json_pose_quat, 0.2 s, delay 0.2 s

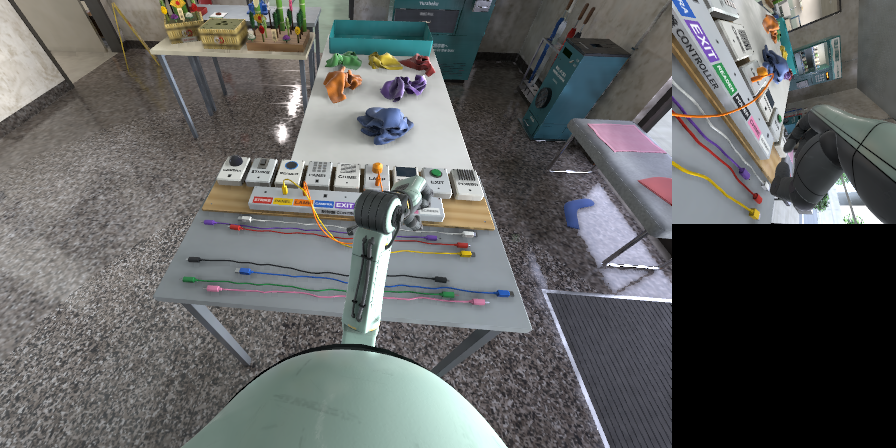R 609 -155 126, 14 -61 -78, 98 -2 18, 8, tips 22 37 128, 23 76 131, 8 52 89, -14 48 80. Base. Camera 106 8 678, 63 7 -77, 11 -99 0
{"arm": {"position": [0.609, -0.155, 0.126], "rotation": [0.285, 0.694, 0.641, -0.164], "gripper": 0.008, "thumb": [0.022, 0.037, 0.128], "index": [0.023, 0.076, 0.131], "middle": [0.008, 0.052, 0.089], "ring": [-0.014, 0.048, 0.080]}, "base": [0.000, 0.000, 0.000]}

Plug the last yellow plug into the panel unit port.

{"arm": {"position": [0.587, -0.247, 0.100], "rotation": [0.282, 0.703, 0.637, -0.146], "gripper": 0.009, "index": [0.023, 0.076, 0.130], "middle": [0.008, 0.052, 0.088], "ring": [-0.014, 0.048, 0.079]}}
